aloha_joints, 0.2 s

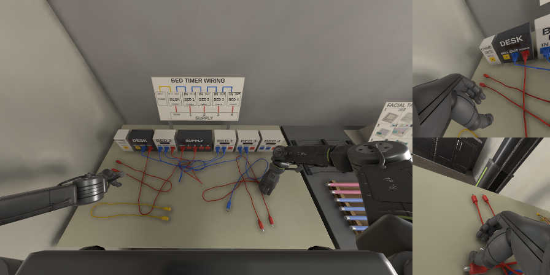R joints 73 45 -127 72 -52 66 50, 365 -311 15, -9 -11 -99, -77 64 0, 27, tips 13 19 104, 17 59 105, 3 59 105, -11 59 102, -23 62 91. L joints 82 87 -127 131 13 -64 124, 360 379 133, 10 -10 -99, -71 -71 0, 28, tips 13 -19 104, 17 -60 105, 3 -59 105, -11 -60 102, -23 -62 91. Torso joints 839. Base. Head 0 50. Camera 130 0 705, 64 0 -77, 0 -100 0
[1.427, 1.520, -2.225, 2.288, 0.224, -1.125, 2.159, 0.34, 0.013, -0.019, 0.104, 0.017, -0.060, 0.105, 0.003, -0.059, 0.105, -0.011, -0.060, 0.102, -0.023, -0.062, 0.091, 1.266, 0.789, -2.219, 1.255, -0.906, 1.145, 0.868, 0.34, 0.013, 0.019, 0.104, 0.017, 0.059, 0.105, 0.003, 0.059, 0.105, -0.011, 0.059, 0.102, -0.023, 0.062, 0.091, 0.839, 0.000, 0.000, 0.000, 0.001, 0.878]

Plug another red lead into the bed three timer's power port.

[1.426, 1.520, -2.225, 2.288, 0.224, -1.125, 2.159, 0.34, 0.013, -0.019, 0.104, 0.017, -0.060, 0.105, 0.003, -0.059, 0.105, -0.011, -0.060, 0.102, -0.023, -0.062, 0.091, 1.260, 0.745, -2.206, 1.222, -0.893, 1.153, 0.883, 0.34, 0.013, 0.020, 0.104, 0.017, 0.060, 0.106, 0.003, 0.060, 0.105, -0.011, 0.059, 0.102, -0.023, 0.061, 0.092, 0.839, 0.000, 0.000, 0.000, 0.000, 0.878]
